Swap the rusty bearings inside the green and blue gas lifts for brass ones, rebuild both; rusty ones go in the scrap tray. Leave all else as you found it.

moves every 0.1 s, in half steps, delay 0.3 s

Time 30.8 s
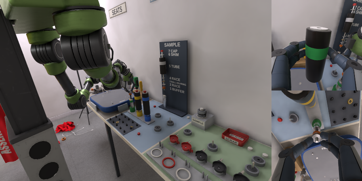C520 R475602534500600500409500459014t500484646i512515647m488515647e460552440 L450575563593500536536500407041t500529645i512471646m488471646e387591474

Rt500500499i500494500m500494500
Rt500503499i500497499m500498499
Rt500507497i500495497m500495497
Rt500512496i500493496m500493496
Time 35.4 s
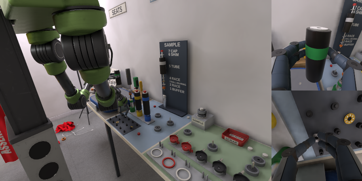C520 R459646514500600500409500458004t500488646i512510647m488510647e454573422 L450575563593500536536500407041t500529645i512471646m488471646e387591474

R500494498t500490501i500509501
R500488498t500495501
R500482498i500502500
R499472496
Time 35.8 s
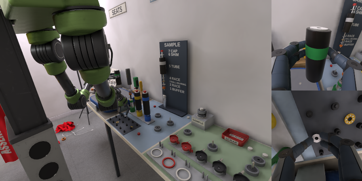C520 R459646514500600500409500458014t500484645i512515646m488515646e454573422 L450575563593500536536500407041t500529645i512471646m488471646e387591474

R499460496
R498446498
R496426499
R495410503
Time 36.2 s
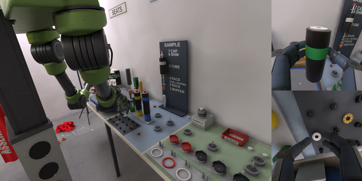C520 R459643514500600500409500458024t500479646i512520647m488520647e454574421 L450575563593500536536500407041t500529645i512471646m488471646e387591474

R496392509
R502380519
R513376529500502500500
R524376535
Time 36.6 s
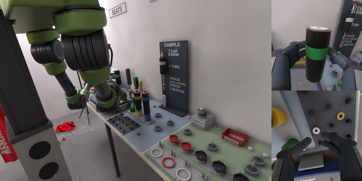C520 R459634514500600500409500458024t500479646i512520647m488520647e454574420 L450575563593500536536500407041t500529645i512471646m488471646e387591474

R534382543
R544386547500502500500
R553394553
R558402556500502500500
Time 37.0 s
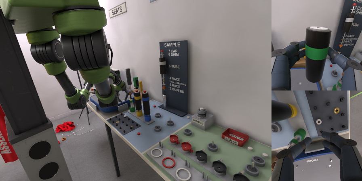C520 R460613519500600500409500458024t500479646i512520647m488520647e454570425 L450575563593500536536500407041t500529645i512471646m488471646e387591474

R559420554500502500500
R554440547
R539470532
R523492517
